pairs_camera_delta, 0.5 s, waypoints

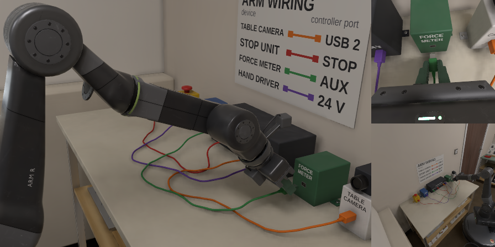R 223 140 849, 59 60 54, 45 31 -83, 17. Base. Camera 473, 0 -94 -35

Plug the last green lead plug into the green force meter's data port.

position x=+11 y=-4 z=+2 grip=-17 | base forward=+0 left=+0 turn_left=+0.0
